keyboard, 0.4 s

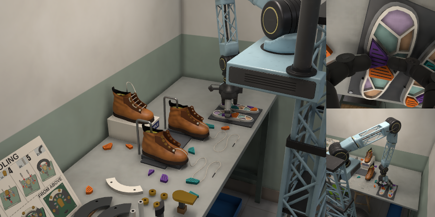R 302 909 1724, 1 100 4, 21 -4 98, 24, tips 0 -26 158, 30 113 167, 0 21 160, -30 112 166. Camera 945, -1 45 89, 100 3 0

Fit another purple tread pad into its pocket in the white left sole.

> a1 f4 x15
